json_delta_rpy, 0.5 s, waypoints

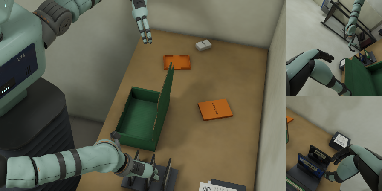R 592 32 118, -11 30 -95, 94 34 0, 30, tips 12 18 104, 18 61 105, 3 61 105. L 374 322 362, 32 -11 -94, -70 64 -31, 81, tips 13 10 103, 18 -89 104, 3 -90 105. Base. Camera 958 -495 1211, -38 54 -75, 81 58 0

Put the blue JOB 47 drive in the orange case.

{"right": {"position": {"x": -7.1, "y": 18.1, "z": -53.6}, "thumb": {"thumb_x": 0.4, "thumb_y": 0.2, "thumb_z": -0.2}, "index": {"index_x": 0.0, "index_y": 0.2, "index_z": 0.0}, "middle": {"middle_x": 0.0, "middle_y": 0.2, "middle_z": 0.1}}, "left": {"position": {"x": 0.5, "y": -0.7, "z": 0.1}}}
